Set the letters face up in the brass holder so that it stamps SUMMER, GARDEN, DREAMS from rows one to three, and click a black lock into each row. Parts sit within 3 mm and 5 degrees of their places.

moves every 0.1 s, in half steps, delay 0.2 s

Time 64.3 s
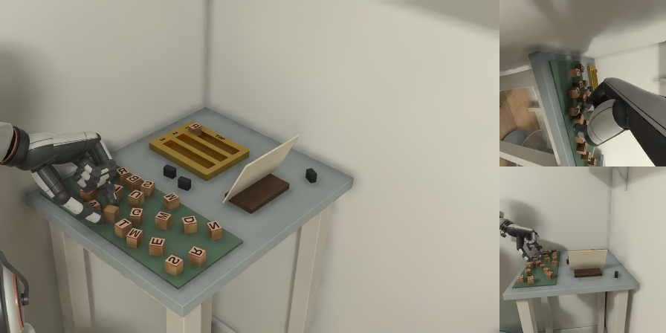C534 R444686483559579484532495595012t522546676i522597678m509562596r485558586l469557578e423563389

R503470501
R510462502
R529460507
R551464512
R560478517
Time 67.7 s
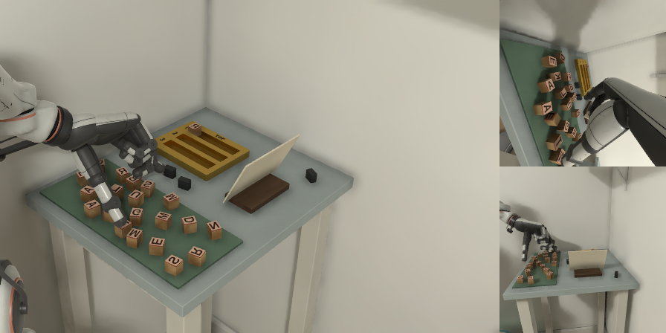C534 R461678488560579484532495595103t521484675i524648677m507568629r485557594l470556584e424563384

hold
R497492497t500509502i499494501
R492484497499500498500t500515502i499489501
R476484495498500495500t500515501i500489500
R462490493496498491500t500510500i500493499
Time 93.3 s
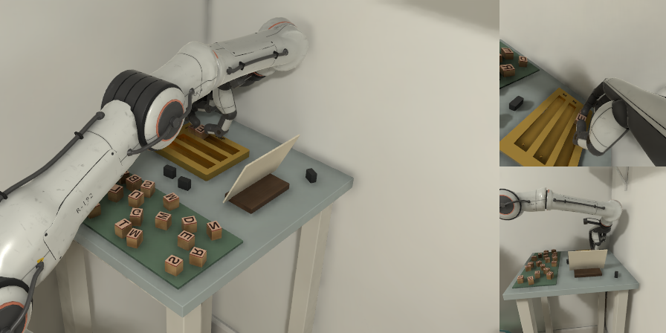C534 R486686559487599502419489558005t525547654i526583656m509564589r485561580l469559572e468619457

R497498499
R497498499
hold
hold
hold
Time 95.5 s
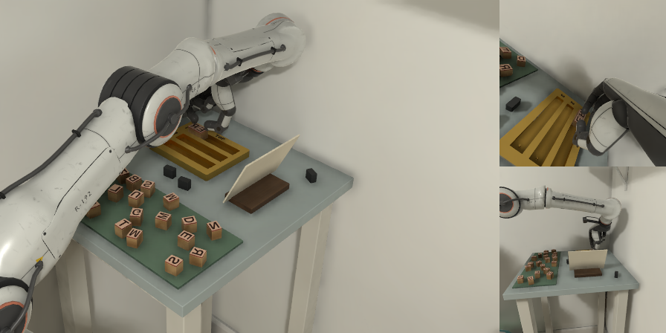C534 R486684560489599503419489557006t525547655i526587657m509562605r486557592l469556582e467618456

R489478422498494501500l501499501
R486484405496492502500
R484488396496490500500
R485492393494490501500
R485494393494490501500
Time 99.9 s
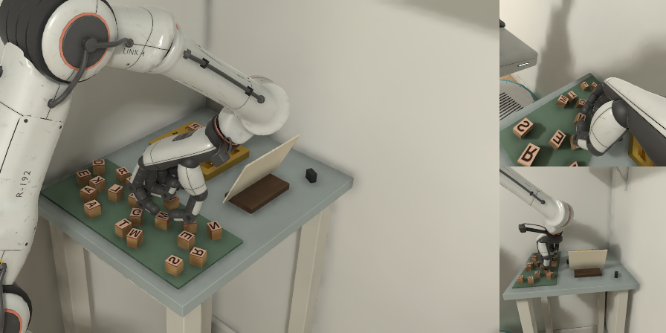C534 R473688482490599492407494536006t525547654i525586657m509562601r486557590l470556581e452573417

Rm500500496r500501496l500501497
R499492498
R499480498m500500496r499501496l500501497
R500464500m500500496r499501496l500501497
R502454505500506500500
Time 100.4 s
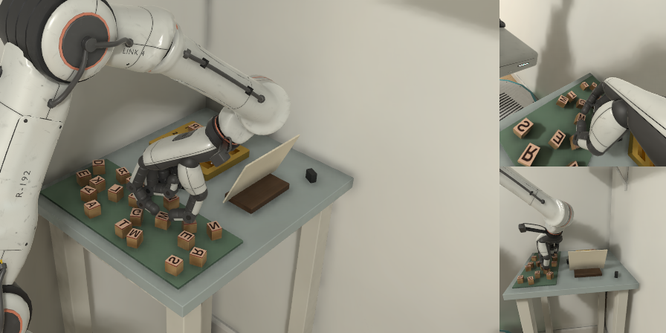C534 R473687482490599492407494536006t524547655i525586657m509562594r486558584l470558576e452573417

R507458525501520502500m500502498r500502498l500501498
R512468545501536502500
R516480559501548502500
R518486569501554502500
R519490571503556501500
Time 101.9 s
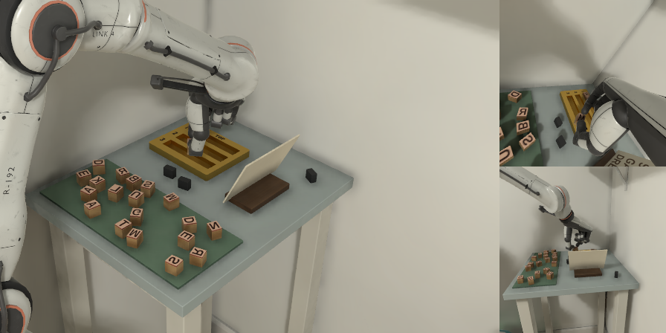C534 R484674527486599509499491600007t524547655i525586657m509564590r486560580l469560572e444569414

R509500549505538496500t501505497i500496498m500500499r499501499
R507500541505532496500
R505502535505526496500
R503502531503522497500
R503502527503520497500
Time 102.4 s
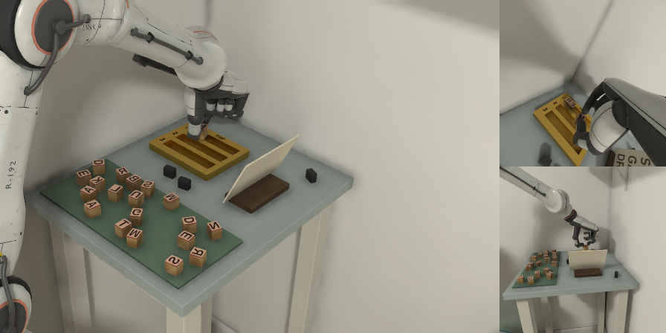C534 R487675542492599515539489592007t525547655i525586657m509564589r485561579l469560572e441570419

R503504525502520499500
R503504525502520499500
R502506523501518497500
R503508521501518497500
R504506518502516499500
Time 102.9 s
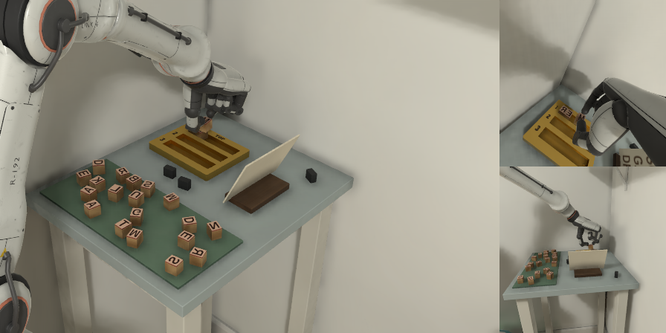C534 R488676551496598518556488582007t525547654i525586657m509564589r485561579l469560572e440573424

R504508514502512499500
R501506508
R502504504500504500500
R502502499
R501502497
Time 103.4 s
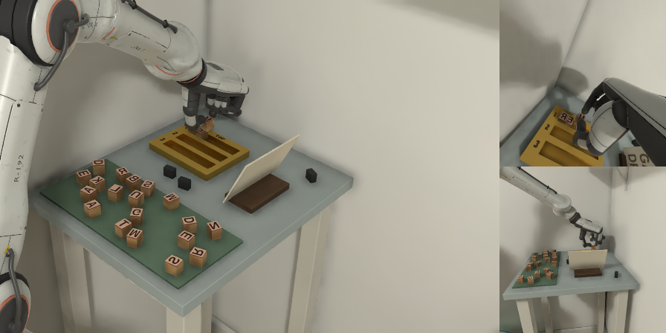C534 R489679556498598519565487575007t525547654i525586657m509564589r485561579l469560572e440575429

hold
hold
hold
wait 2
R501504497502500499500
R504510494502498499500
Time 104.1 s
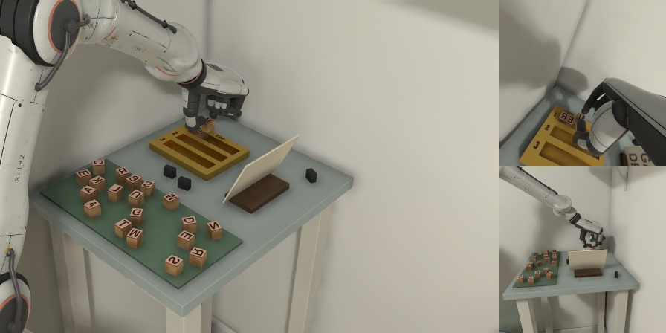C534 R489680556498598518566487574007t525547654i525586657m509564589r485561579l469560572e440575430

R504516494
R501514497
R499514498
R499510498
R499508498
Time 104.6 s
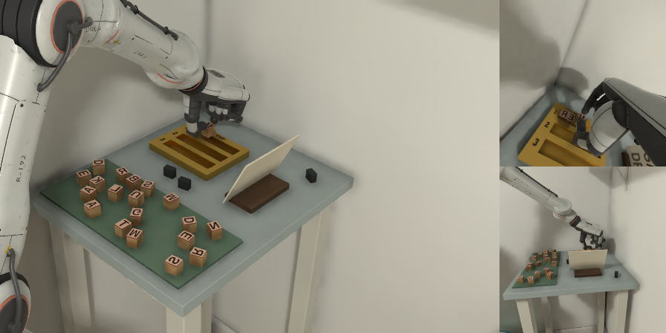C534 R490683555498598519565487575007t525547654i525586657m509564589r485561579l469560572e440576430

R498504496
R498504496
hold
R502504499496500502500
R501506502494500505500
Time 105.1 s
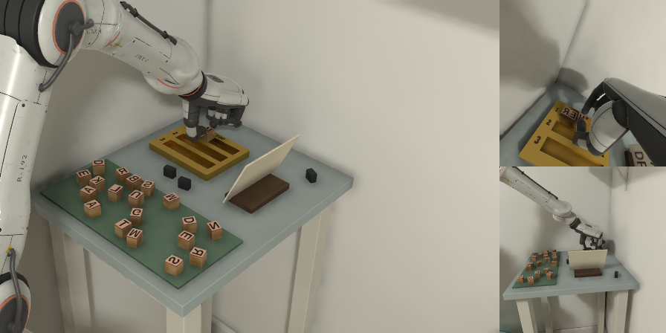C534 R490685555498598519565486575007t525547654i525586657m509564589r485561579l469560572e441576431

R500506504493500508500
R499502503
R500500500499500503500
hold
R499498498500500500500
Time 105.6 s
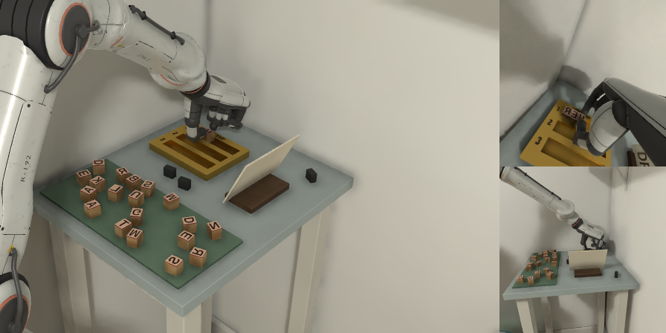C534 R489687556495599515566492575007t525547654i525586657m509564589r485561579l469560572e442578434

hold
hold
Ri501496499
Rt500502499i500498499
Rt500499500i500501500
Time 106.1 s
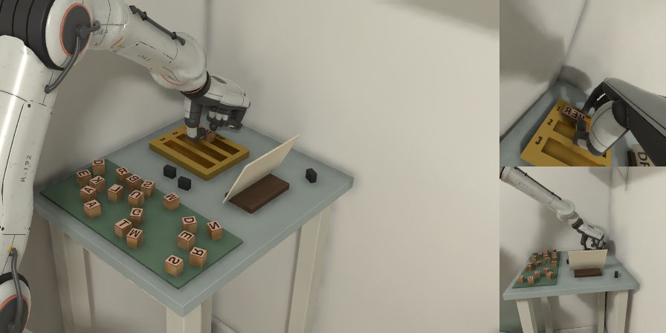C534 R489687556494599514566493575007t525547654i525586657m509564589r485561579l469560572e442578434

hold
Rt500498500i500502500
Rm500499505r500498503l501498503
Rm500498510r500499505l500498505
Rm500498512r501496507l501497508
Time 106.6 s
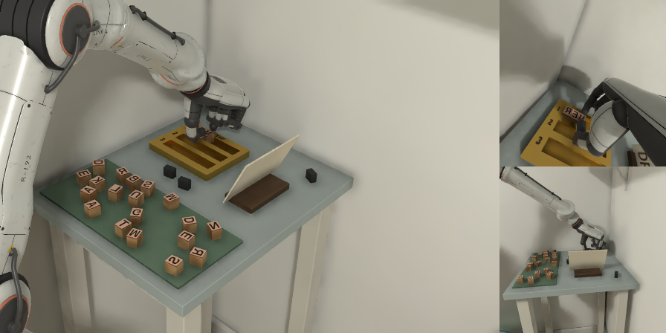C534 R489687556494599514566493575009t525546654i525587657m509564589r485561579l469560572e442578434

Rm499499510r500498508
Rt500500501m499500506r500500506l500500504
Rr500500506l501500502
Rm500500502r500500503l501500502
R501490497r500500503l501500502
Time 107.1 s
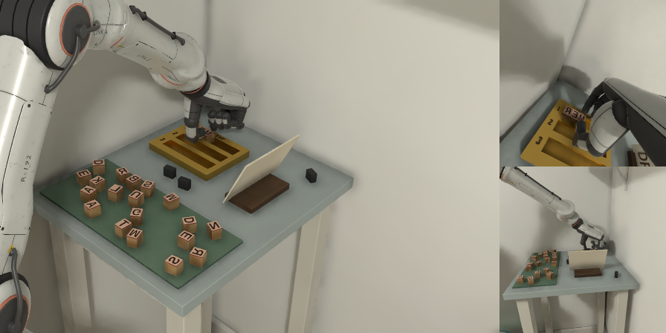C534 R489687556494599514566493575009t525545654i525589657m509561603r486557589l469556581e442578434

R501482497r500500502l500500502
R501468493m500501501
R498460486t500499500i500500499l501499501
R490462463l501499501
R480472437
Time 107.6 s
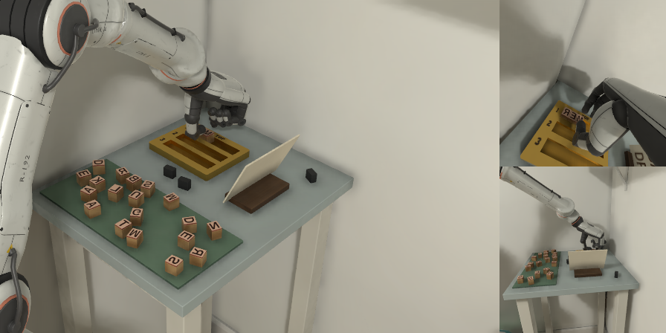C534 R489684555494599514566493575009t525545655i525589657m509561605r486557594l469556584e441577432

R473480416
R468484405
R468490405498506501500
R470494408498514501500
R471498421496522502500
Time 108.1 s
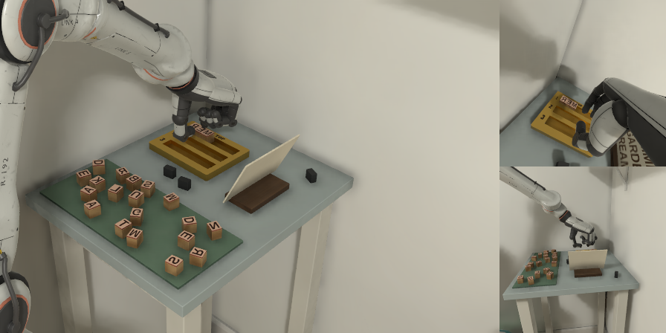C534 R484677538495599515566492575010t525544655i525589656m509562605r486557594l470555584e435568416

R474498433496530500500
R477500440494540501500
R478500442496548500500
R479500444495554498500
R482500446495554498500
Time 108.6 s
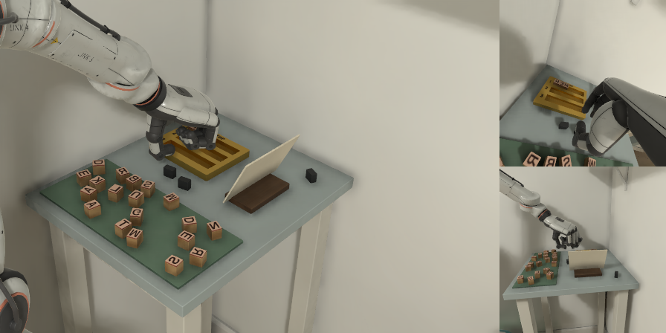C534 R476676517498599515582493557010t525544655i525589656m509562605r486557594l470555584e428564400

R482500451494554501500
R484502455494554501500
R484502459494556501500
R486502460494556501500
R487502462494554501500
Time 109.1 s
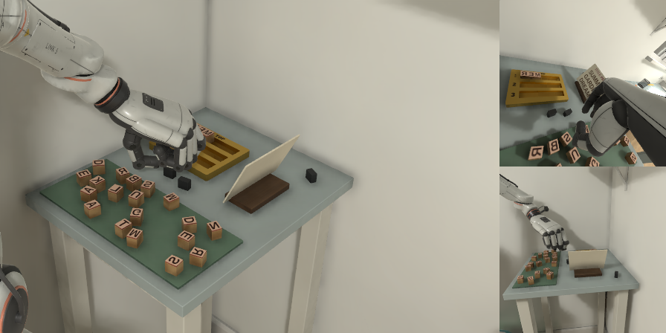C534 R472676503505599512599494509010t525544655i525589656m509562605r486557594l470555584e425563399

R487502462494554501500
R488502464495556502500
R489502466495556502500
R490504467496556502500
R490504467496556502500
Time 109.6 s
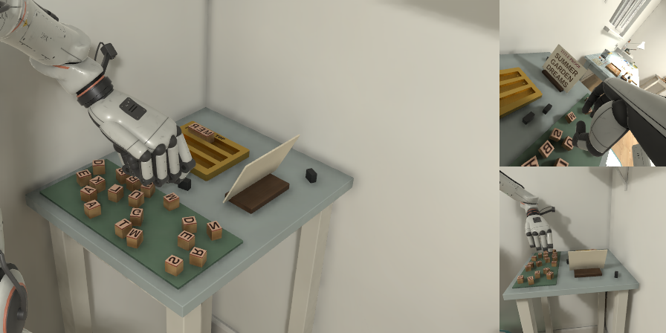C534 R468676492509599505591494459010t525544655i525589656m509562605r486557594l470555584e425565408

R490504467497556503500
R492504467497556503500
R492504467497556503500
R492504468497554503500
R492504468497554503500
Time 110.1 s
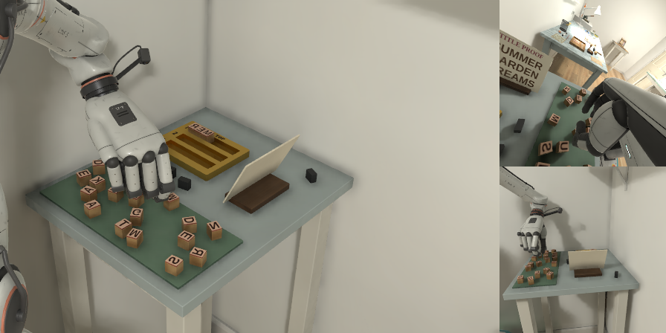C534 R465677483508600499558494419010t525544655i525589656m509562605r486557594l470555584e427568417

R492506468498556505500
R492506468498556505500
R492506468500556504500
R494506472499552503500
R496506476499544503500
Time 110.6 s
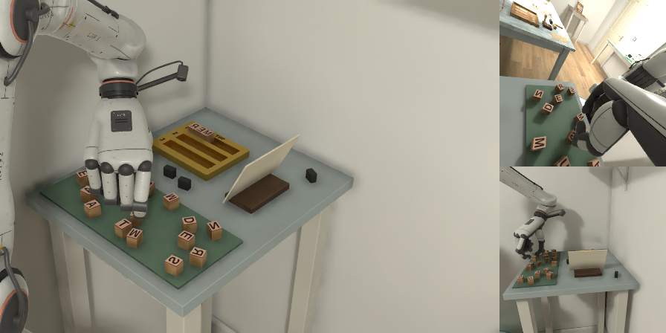C534 R462679474503600494510494401010t525544655i525589656m509562605r486557594l470555584e431570421

R495508480502534504500
R497508484502526504500
R500506489501516502500
R499506494500508500500
R498504496500504500500
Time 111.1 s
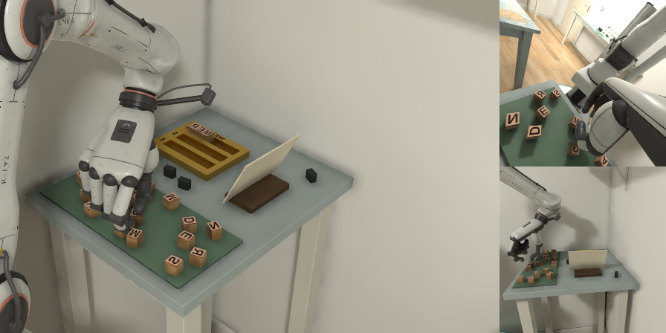C534 R460681469498600495471495404010t525544655i525589656m509562605r486557594l470555584e436570420

hold
hold
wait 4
R501502497
R502508499501502502500
R500514500
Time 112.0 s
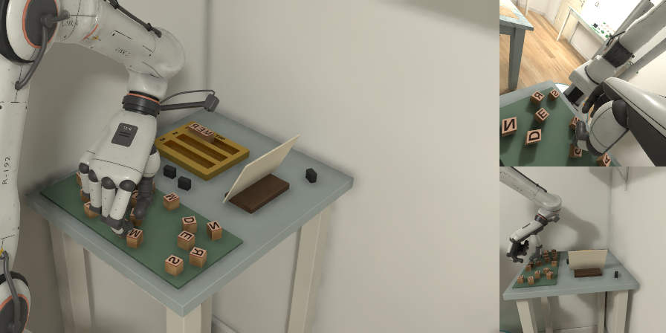C534 R460682468498600495467494406010t525544655i525589656m509562605r486557594l470555584e436570421

R500516500
R499516498
R501516497
R501512497
R499506498
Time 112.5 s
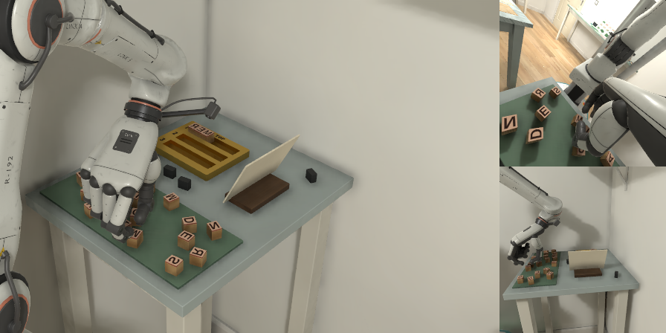C534 R460686468497600495466494406010t525544655i525589656m509562605r486557594l470555584e437571422

R499502498
hold
hold
Rt500503499i500497500
Rt500505499i500495500
hold
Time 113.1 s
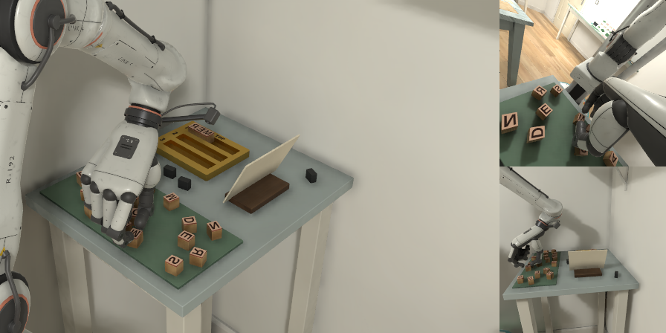C534 R460688468497600495467494406010t525544655i525589656m509562605r486557594l470555584e437572423

Rt500503500i501495500
Rt500500499i501498499r500500499
Rt500502498i501496497m500500496r500500496l500501497
Rt500503498i500496497l501500496
Rt500505498i500495498m500500495r500500496l501501496
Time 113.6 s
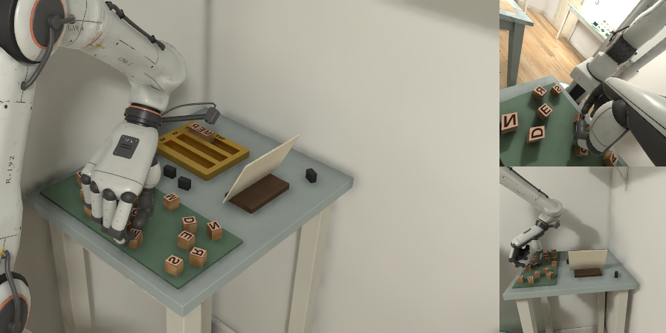C534 R460688468497600495467494406006t525547655i526586657m509562605r486557594l470555584e437572423

Ri500496499m500500495r500500496l501501496
Rr500500496
Rm500500496r500501496l500501497
Rm500500496r500501496l500501497
R501490497
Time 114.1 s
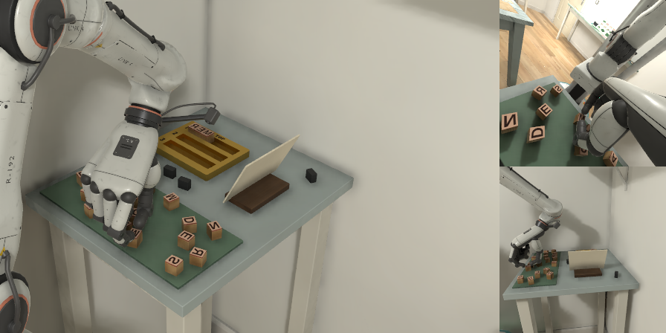C534 R460688468497600495467494406006t524547654i525586657m509562597r486557587l470557578e437572423

R501478497m500500496r499501496l500501497
R500464500500498500500m500500496r499501496l500501497
R501458502500494500500
R504466509500480500500m500501497r500502498l500501498
R508478518498462501500
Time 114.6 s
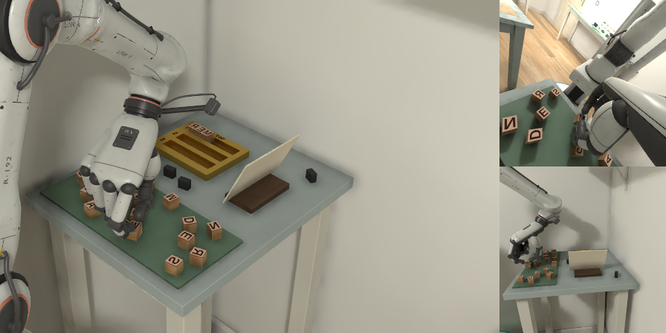C534 R460683469497600495468495406006t524547654i525586657m509562591r486558581l469559573e437571421

R509488525497450499500
R510490526497444499500t501505499m500501500r499502499
R510492528499442498500
R511492530499442498500
R509494529499444498500
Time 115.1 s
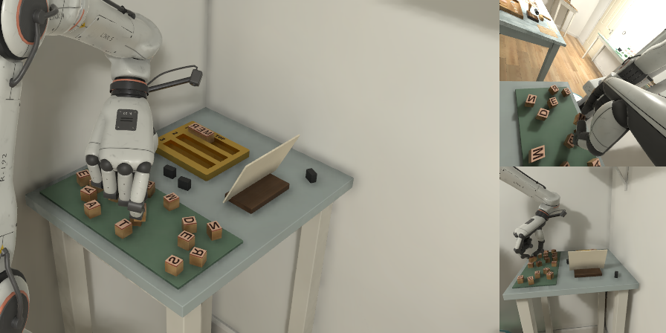C534 R463677474499600493509493401007t524547655i525586657m509564589r486561579l469560572e433570422

R509494531499444498500
R511494530501444497500
R513496529501444497500
R511496530501444497500
R512496532502442499500
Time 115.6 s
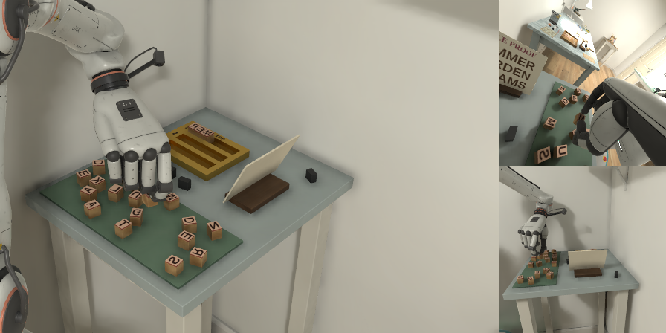C534 R466676483504600493559492419007t525547655i525586657m509564589r485561579l469560572e428569420

R512494532502444499500
R512494532502444499500
R513496534502444499500
R516496535504444498500
R516496536504444498500
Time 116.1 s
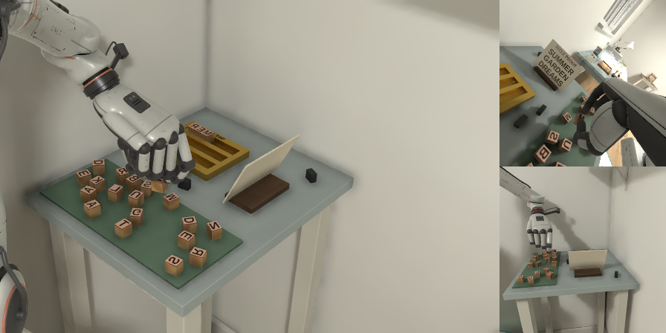C534 R469675493507600496592492462007t525547655i525586657m509564589r485561579l469560572e426567413

R516496536504444498500
R517496538504444498500
R518496540504444498500
R520498544504444498500
R521498546504444500500
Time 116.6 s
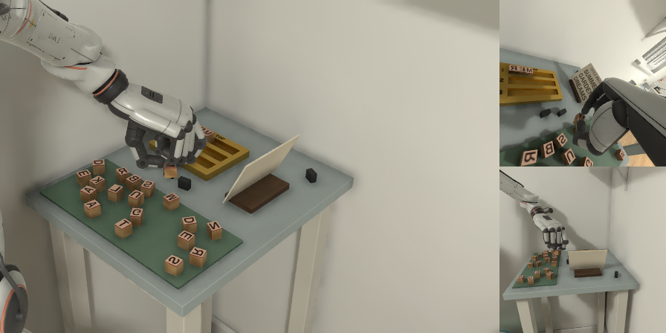C534 R474675504510600501598490514007t525547655i525586657m509564589r485561579l469560572e426565405

R523498551504444500500
R527498560504446500500
R534498575504452500500
R539500586506462499500
R541502596506476499500
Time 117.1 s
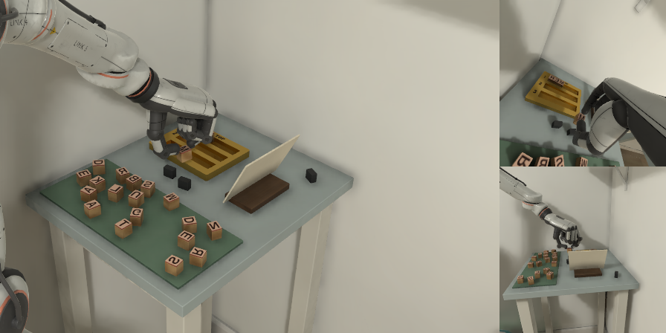C534 R480675520508599506578490562007t525547655i525586657m509564589r485561579l469560572e428564403

R542504597
R539508588
R533510573
R526510554504502500500
R519510537
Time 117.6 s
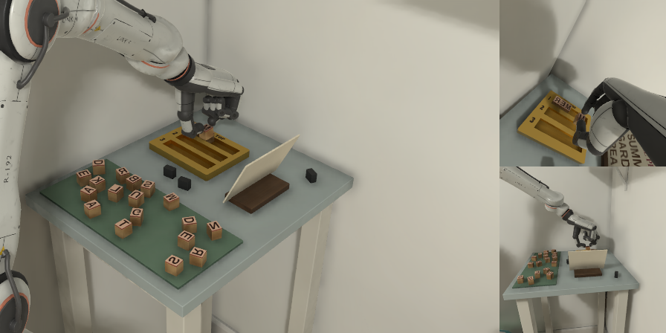C534 R490677545508599508567489573007t525547655i525586657m509564589r485561579l469560572e436571422

R511510519
R506508508
hold
hold
R501498497
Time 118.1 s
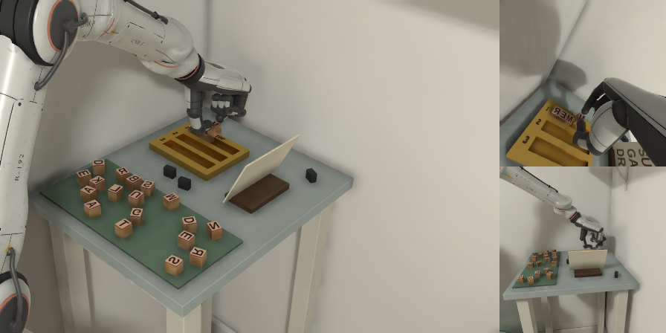C534 R493680552507599509568488573007t525547655i525586657m509564589r485561579l469560572e439576431

hold
hold
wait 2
R503504497503498501500
R502508495
R502512495501498502500
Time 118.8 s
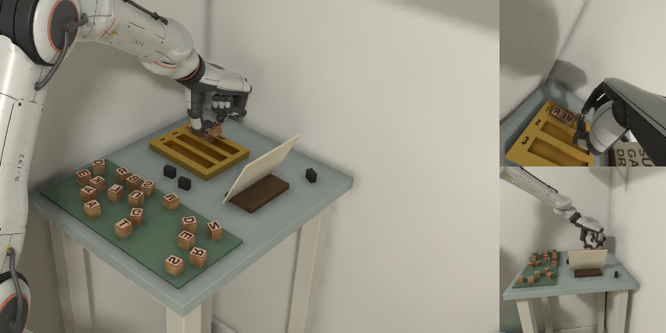C534 R493680552508599509568488573007t525547655i525586657m509564589r485561579l469560572e439576431

R501514497
R501516497
R499512498
R499508498
R498504496
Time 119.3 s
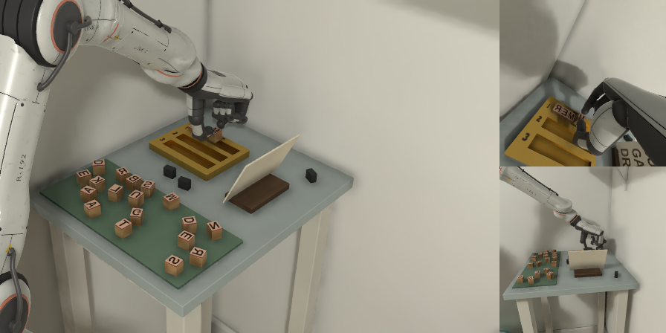C534 R494684552506599510567488574007t525547655i525586657m509564589r485561579l469560572e440577432

R498502496
R498502496
R502504499497500503500
R502506504492500506500
R500506504492500506500
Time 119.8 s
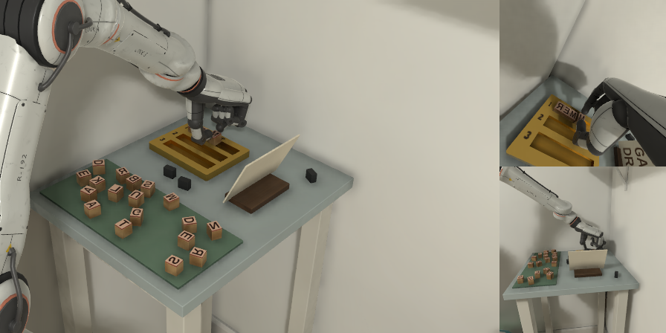C534 R493686552507599510567488574007t525547655i525586657m509564589r485561579l469560572e440577432

R499502503495500504500
R500500500499500503500
hold
R501498497
hold
